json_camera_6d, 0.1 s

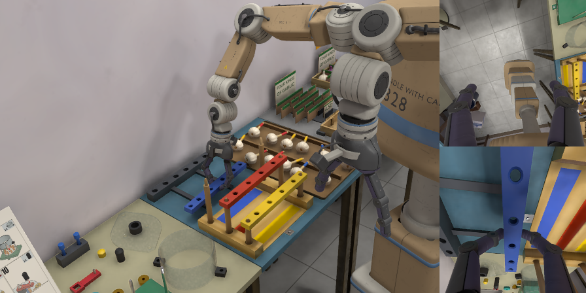R -9 116 1550, -7 93 37, 79 28 -54, 23, tips 0 -20 145, 0 19 146. L 223 100 852, 8 84 54, -56 -41 72, 126, tips 0 75 146, 0 -74 147. Base. Camera 994, -8 -84 -54
{"right": {"position": [-0.009, 0.116, 1.550], "rotation": [0.609, -0.254, 0.751, 0.790, 0.282, -0.545], "gripper": 0.023, "thumb": [0.000, -0.020, 0.145], "index": [0.000, 0.019, 0.146]}, "left": {"position": [0.223, 0.100, 0.852], "rotation": [-0.825, 0.364, -0.434, -0.560, -0.412, 0.719], "gripper": 0.126, "thumb": [0.000, 0.075, 0.146], "index": [0.000, -0.074, 0.147]}, "base": [0.000, 0.000, 0.000]}

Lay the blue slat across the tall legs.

{"right": {"position": [-0.010, 0.075, 1.521], "rotation": [0.623, -0.249, 0.742, 0.779, 0.290, -0.556], "gripper": 0.008, "thumb": [0.000, 0.005, 0.132], "index": [0.000, -0.018, 0.125]}, "left": {"position": [0.223, 0.100, 0.852], "rotation": [-0.825, 0.364, -0.434, -0.560, -0.411, 0.720], "gripper": 0.126, "thumb": [0.000, 0.075, 0.146], "index": [0.000, -0.074, 0.147]}, "base": [0.000, 0.000, 0.000]}
